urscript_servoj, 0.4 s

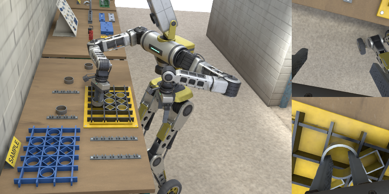R joints 79 13 -80 87 -108 94 71, 472 -5 74, 13 0 -99, 1 -100 0, 28. L joints 116 85 -106 125 -82 97 11, 325 346 151, 0 0 -100, -49 -87 0, 110. Torso joints 403. Base. Camera 1223 1248 975, -56 -65 -51, -79 61 10
servoj([1.3750, 0.2318, -1.4030, 1.5202, -1.8907, 1.6435, 1.2410]) # right
rq_move(191) # right
servoj([2.0260, 1.4758, -1.8472, 2.1819, -1.4341, 1.6877, 0.1937]) # left
rq_move(0) # left
set_torso([0.403])
set_base([0.000, 0.000, 0.0000])

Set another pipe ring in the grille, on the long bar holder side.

servoj([1.3554, 0.2328, -1.4155, 1.5161, -1.9072, 1.6209, 1.2395]) # right
rq_move(183) # right
servoj([2.0260, 1.4767, -1.8472, 2.1821, -1.4341, 1.6874, 0.1934]) # left
